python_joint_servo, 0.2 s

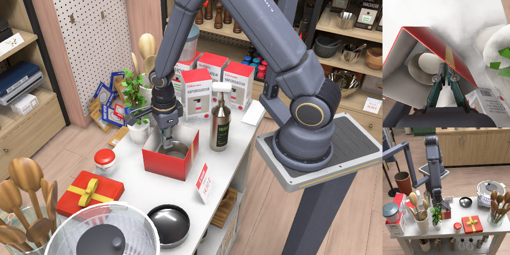R joints 50 40 5 121 -8 20 -45, 355 -252 44, 0 1 -100, 10 -99 -1, 3. Camera 532 431 761, -25 -68 -69, -94 34 0
arm.servo_j([0.869, 0.694, 0.080, 2.109, -0.137, 0.350, -0.782])
arm.gripper.move(0.003)

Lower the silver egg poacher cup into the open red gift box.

arm.servo_j([0.854, 0.695, 0.068, 2.111, -0.141, 0.342, -0.772])
arm.gripper.move(0.018)
